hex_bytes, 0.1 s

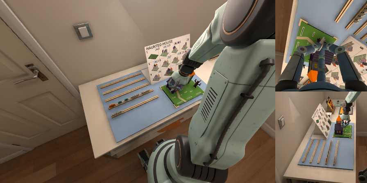R 243 553 423, -3 99 11, -44 -11 89, 1, tips 0 -9 147, 7 5 146, -6 5 146. Base. Camera 709, 0 82 57, 100 0 0

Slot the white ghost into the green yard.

7A27708B6800800800FF0800800800800800800800800800800800800
